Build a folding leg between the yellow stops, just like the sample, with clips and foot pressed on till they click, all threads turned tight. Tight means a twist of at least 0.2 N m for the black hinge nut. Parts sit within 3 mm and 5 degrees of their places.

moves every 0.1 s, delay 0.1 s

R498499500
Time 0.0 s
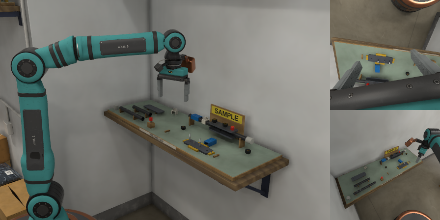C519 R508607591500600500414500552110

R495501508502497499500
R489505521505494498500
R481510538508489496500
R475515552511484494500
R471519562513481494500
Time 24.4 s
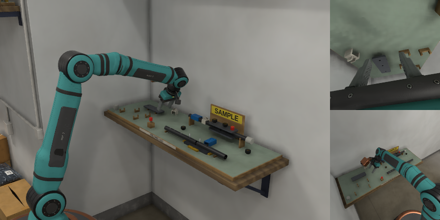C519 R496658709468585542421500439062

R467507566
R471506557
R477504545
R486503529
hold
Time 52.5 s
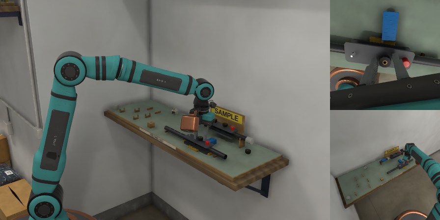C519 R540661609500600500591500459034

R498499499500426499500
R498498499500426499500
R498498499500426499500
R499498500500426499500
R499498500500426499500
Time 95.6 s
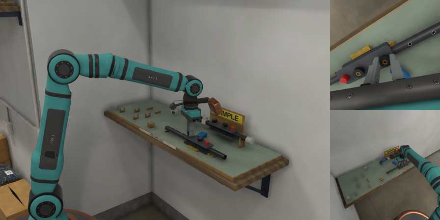C519 R529661623500600500484500599022

R499499500500576500500
R499499500500575500500
R499499500500575500500
R499499500500575500500
R499499500500575500500
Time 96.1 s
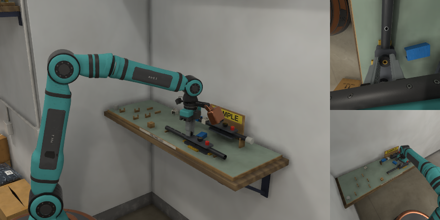C519 R529661623500600500569500573022

R499499500500575500500
R499499500501575500500
R499499500501575500500
R499499500501575500500
R499499500501575500500
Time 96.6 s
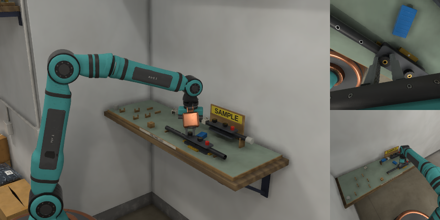C519 R529661623500600500598500480022

R499499500501572500500
R499499500500553500500
R499499500500531500500
hold
hold
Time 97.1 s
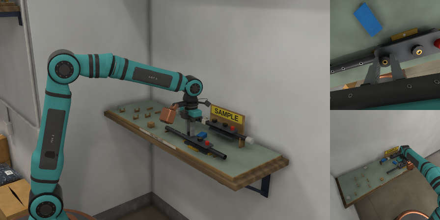C519 R529661623500600500549500413022

hold
hold
R499499500501500500511
hold
hold
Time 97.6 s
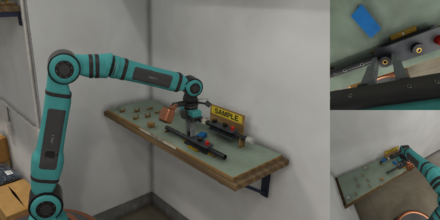C519 R529662623500600500547500412033

hold
R499498499500497500500
R499498499500478500500
R499498499500457499500
R499498500500440499500
R498498500500431499500
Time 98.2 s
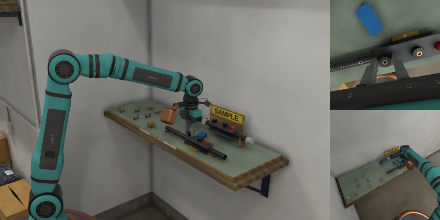C519 R529661623500600501562501421033

R498499500499429499500
R498499500499428499500
R499499500499427499500
R499498500500427500500
R499498499500427500500
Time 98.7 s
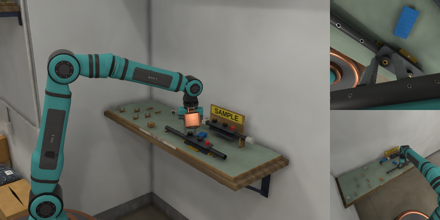C519 R529662623500600500600500504033

R499498499500428500500
R499499499500428499500
R499499500500428499500
R499499500500427499500
R498498500501427499500
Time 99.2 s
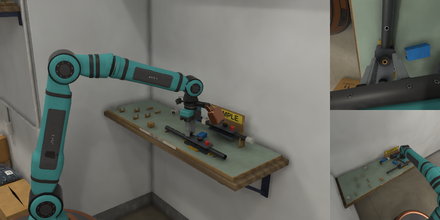C519 R529662623500600500544500590033

R498498500501427500500
R499498499501428500500
R499498499500428500500
R499499499500428499500
R499499500500427499500
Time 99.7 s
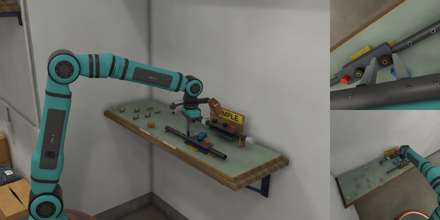C519 R529661623500600500458500591033

R499499500500427500500
R499498500500427500500
R499498500500428500500
R499498500500428500500
R499498500500428500500
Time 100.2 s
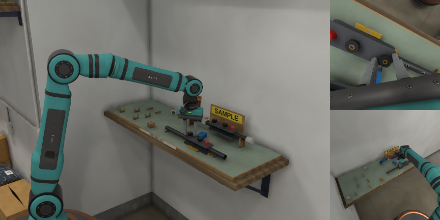C519 R529661623501600500400501506033

R499499499500427500500
R499499499500427500500
R499499499499427500500
R499498500499430500500
R499498500499444500500
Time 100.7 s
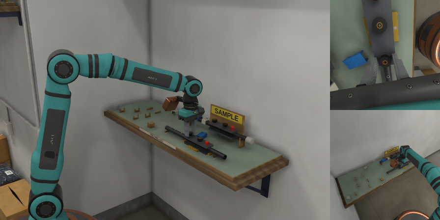C519 R529662623501600501440501420033

R498498500500461501500
R498499500500478501500
hold
R499499500
R499498500500499499467
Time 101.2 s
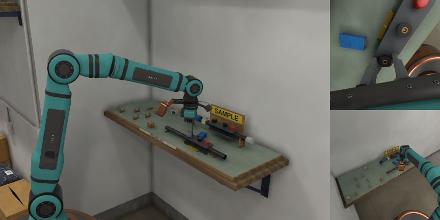C519 R529662623500600501480501402033

hold
hold
R499498500500501500500
R499498500500504500500
R499498500500523500500
